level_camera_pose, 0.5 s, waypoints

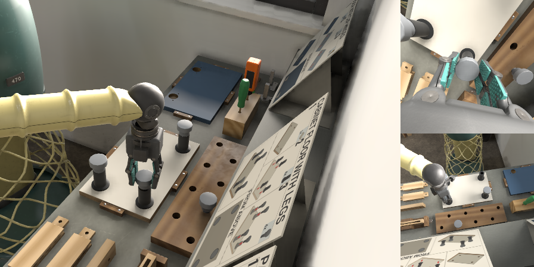R -77 774 757, 0 100 0, 99 0 -13, 45. Camera 894, 5 63 77, 100 -9 0
R481693439500600500599500487045

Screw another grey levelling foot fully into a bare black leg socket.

R481694439500600500600500502060
